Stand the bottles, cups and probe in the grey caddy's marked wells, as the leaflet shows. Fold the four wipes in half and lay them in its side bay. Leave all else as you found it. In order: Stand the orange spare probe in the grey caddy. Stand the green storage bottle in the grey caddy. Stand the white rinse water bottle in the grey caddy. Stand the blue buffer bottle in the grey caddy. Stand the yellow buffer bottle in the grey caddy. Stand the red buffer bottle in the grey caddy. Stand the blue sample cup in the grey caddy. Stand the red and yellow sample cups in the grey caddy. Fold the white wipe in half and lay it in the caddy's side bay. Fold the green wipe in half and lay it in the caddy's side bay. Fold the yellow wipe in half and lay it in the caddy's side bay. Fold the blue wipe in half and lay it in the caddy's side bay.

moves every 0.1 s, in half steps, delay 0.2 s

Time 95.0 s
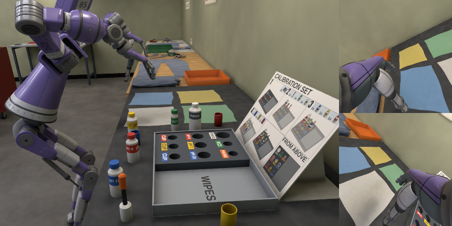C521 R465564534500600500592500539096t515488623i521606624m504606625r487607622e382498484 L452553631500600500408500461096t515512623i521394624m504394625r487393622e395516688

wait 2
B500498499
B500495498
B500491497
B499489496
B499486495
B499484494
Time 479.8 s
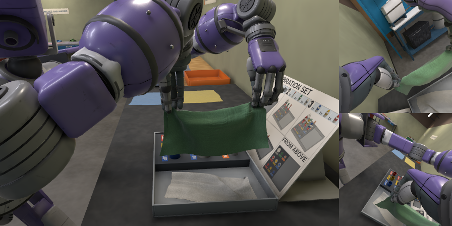C521 R498547385500600500496500600000t514538625i521551626m501553626r487547621e460528310 L549547387500600500497500600000t515456624i523450626m507449625r487453622e502528456

R501546464 L501546464
R503548463 L503546463
R502550462 L502550462
R500548463 L501550464500498500500
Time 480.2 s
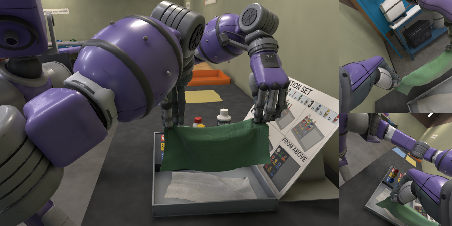C521 R498553380500600500496500600000t514538625i521551626m501553626r487547621e457533306 L549554382500600500497500600000t515456624i523450626m507449625r487453622e503532454

R500548463e479522475 L500548463
R500548463 L500548463
R502548462 L503550463e501516477
R501548464 L504548465
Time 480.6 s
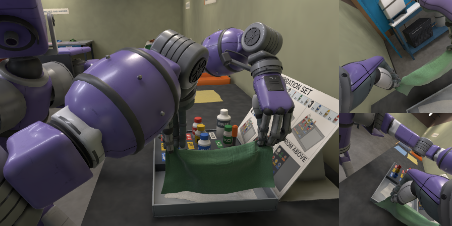C521 R499565371500600500496500600000t514538625i521551626m501553626r487547621e453539300 L549565373500600500496500600000t515456624i523450626m507449625r487453622e504537449

R501548472 L501546472
R500546480 L499546478
R500544490 L501544492
R500542500 L500542500
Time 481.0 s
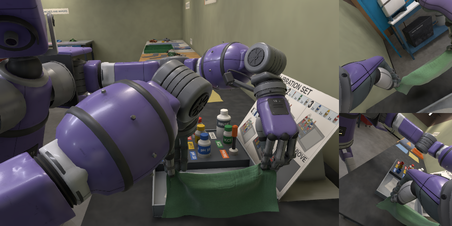C521 R499575364500600500496500600000t514538625i521551626m501553626r487547621e449545296 L550575366500600500496500600000t515456624i523450626m507449625r487453622e504541444

R500542507 L499542508
R499538516 L498538514
R498536521 L501534522
R499530526e506510508 L500530527
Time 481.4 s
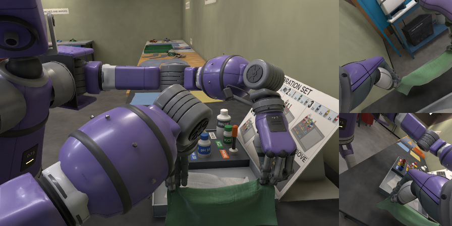C521 R499582364500600500496500600000t514538625i521551626m501553626r487547621e448550295 L550582366500600500496500600000t515456624i523450626m507449625r487453622e504546445

R500524530e510504510 L498526531
R499520536 L498520534
R497518537 L499518536
R499518536 L500516537
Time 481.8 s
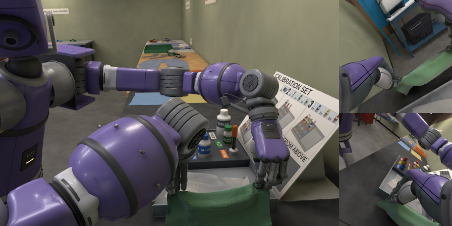C521 R499589370500600500496500600000t514538625i521551626m501553626r487547621e449552297 L549590372500600500496500600000t515456624i523450626m507449625r487453622e504549450

R499518536 L499518536
R499518536 L499520536
R499518536 L498520534503500500500
R499520536 L499520536e496502525
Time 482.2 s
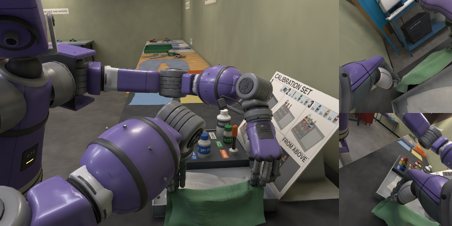C521 R498593377500600500496500600000t514538625i521551626m501553626r487547621e452554300 L549593380500600500496500600000t515456624i523450626m507449625r487453622e503552457

R499520536 L498520534506500501500e495498524
R498522534 L499520536
R499520533 L499522533506500501500
R498522534 L501522534506500501500
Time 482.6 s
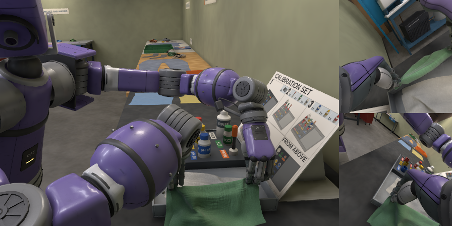C521 R498597385500600500496500600000t514538625i521551626m501553626r487547621e455556304 L549597387500600503496497600000t515456624i523450626m507449625r487453622e501553463

R499520536 L498520534506500501500
R499518536 L499518536
R499514533 L499514533504500499500
R498512531 L498512531506500501500
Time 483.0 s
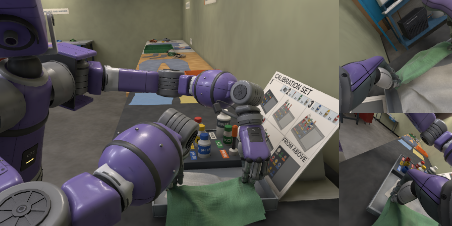C521 R498601391500600500496500600000t514538625i521551626m501553626r487547621e458559309 L549601393500600506496494600000t515456624i523450626m507449625r487453622e500555467

R498512531e514500519 L497512530
R499510533 L498512531503500500500
R499510533 L499510533504500499500
R499508533 L501508532506500501500
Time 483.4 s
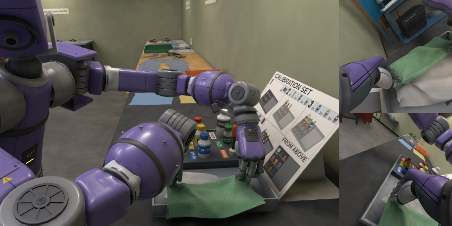C521 R497604398500600500496500600000t514538625i521551626m501553626r487547621e460560313 L548604400499600509496491600000t515456624i523450626m507449625r487453622e499555471

R498510531 L500508530506500501500
R498510531 L500510530
R500510530 L500510530503500500500e493494518
R499510528 L499512528503500500500
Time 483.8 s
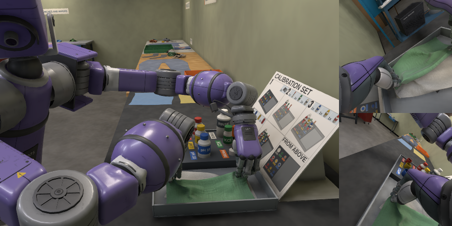C521 R497606405500600500496500600000t514538625i521551626m501553626r487547621e463561318 L548606407499599512496488599000t515456624i523450626m507449625r487453622e497556475

R499510526 L499510526
R498512521 L498512521
R500512520 L500512520
R500512520 L500514520
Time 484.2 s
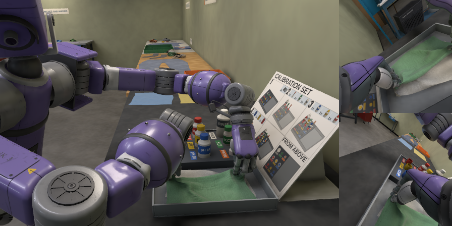C521 R497608411500600500496500600000t514538625i521551626m501553626r487547621e465562322 L548608413499599513496487599000t515456624i523450626m507449625r487453622e496555478

R500514520 L500514520
R499514518 L499512518
R499512516 L499510516
R499508513 L499508513
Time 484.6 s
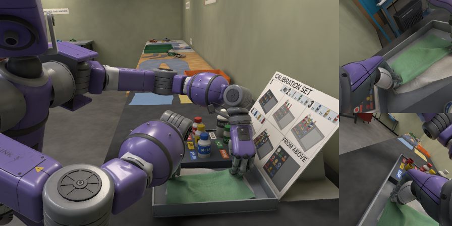C521 R497610414500600500496500600000t514538625i521551626m501553626r487547621e466563326 L548611416499599513496487599000t515456624i523450626m507449625r487453622e494556481

R500506507 L500506507
L501504504
hold
R501500502
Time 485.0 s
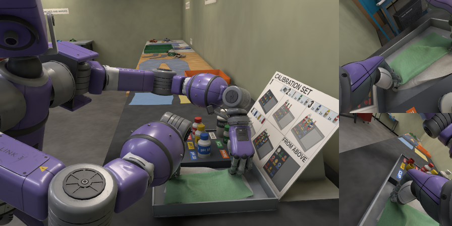C521 R497612417500600500496500600000t514538625i521551626m501553626r487547621e466564328 L548612419499599513496487599000t515456624i523450626m507449625r487453622e493557482

hold
hold
hold
Rt506542477i497476488m504487493r500502500 Lt506463479i495523488m498512494r500499500
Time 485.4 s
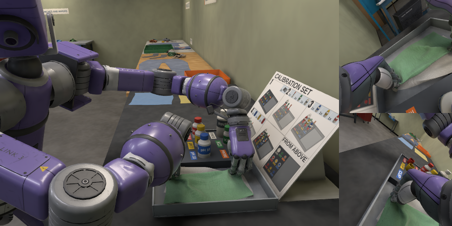C521 R497613417500600500496500600000t514538625i521551626m501553626r487547621e466564328 L548612419499599513496487599000t515456624i523450626m507449625r487453622e493557482

Rt503525489i499489495m503495496r500507501 Lt503481490i497511494m498504497r500493500
Rt501502497i500505499m501506498r500513501 Lt501504499i498493500m498493500r499485501
Rt500493499i499513501m498509499r500510500 Lt500513500i498488500m498490500r500489500
Rt500491499i499513499m499508499r500509500 Lt501515501i498488499m498488501r500491500
Ri499508500 Lt500512501
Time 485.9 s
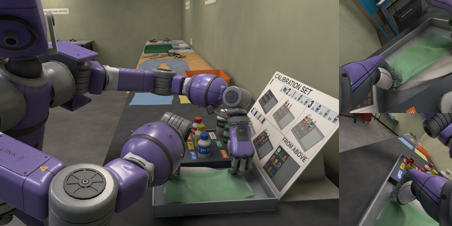C521 R497613417500600500496500600000t515539625i522552626m504555626r487553622e466564328 L548612419499599513496487599000t514456623i523448626m505448624r487446622e493557482

Rt500497500i500501499m500501500 Lt500504501i500498500m499498501
hold
Lt500499500
Li500501500
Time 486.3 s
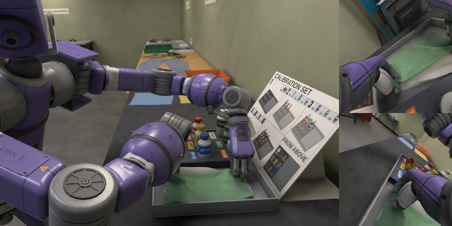C521 R497613417500600500496500600018t515531624i521564625m504563625r487562622e466564328 L548612419499599514496486599018t515470624i521437625m504436625r487438622e493557482

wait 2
R498496501 L498496501
R498492501 L500492503
R500488503 L501488504
R500486503 L501488504
R499484506 L500486503
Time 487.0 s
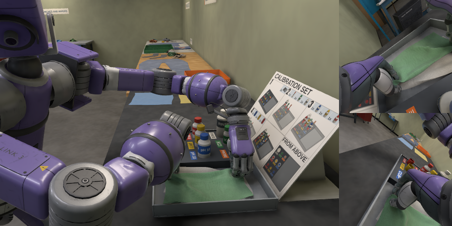C521 R497612417500600500496500600017t515531624i521563625m504562625r487562622e466564328 L548611419499599514496486599016t515469624i521438625m504438626r487438622e493557483

R498486504 L500486503
R500486503 L498484501
R500484500e504484499 L498484501
R500480497 L499480498
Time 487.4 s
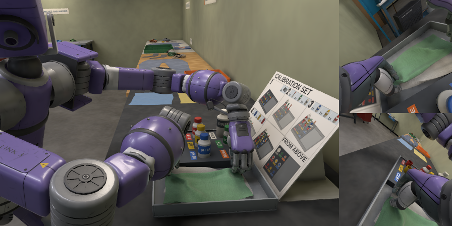C521 R497609418500600500496500600017t515531624i521563625m504562625r487562622e467563328 L548609420499599513496487599016t515469624i521438625m504438626r487438622e493556483

R501478494 L499478496
R502476493 L500476493
R502476493 L500476493
R502480496 L499480496
